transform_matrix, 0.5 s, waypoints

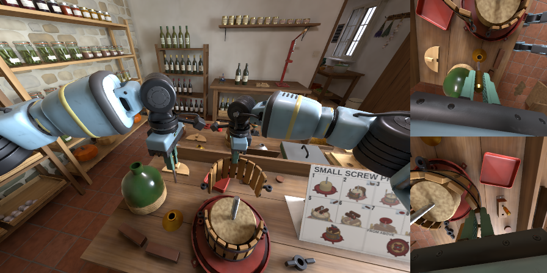R 560 -115 261, 1 -2 -100, 100 -8 1, 9. L 459 98 341, 0 0 -100, -98 19 0, 15. Base. Camera 169 0 635, 82 0 -57, 0 -100 0
right matrix: 0.085 0.996 0.010 0.560 0.996 -0.085 -0.016 -0.115 -0.015 0.011 -1.000 0.261; gripper: 0.009
left matrix: -0.190 -0.982 0.003 0.459 -0.982 0.190 -0.002 0.098 0.001 -0.003 -1.000 0.341; gripper: 0.015
base: 0.000 0.000 0.000

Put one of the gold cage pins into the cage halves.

right matrix: 0.183 0.983 0.001 0.536 0.983 -0.183 -0.017 -0.123 -0.017 0.004 -1.000 0.170; gripper: 0.000
left matrix: -0.188 -0.982 0.005 0.459 -0.982 0.188 -0.002 0.098 0.001 -0.005 -1.000 0.342; gripper: 0.000
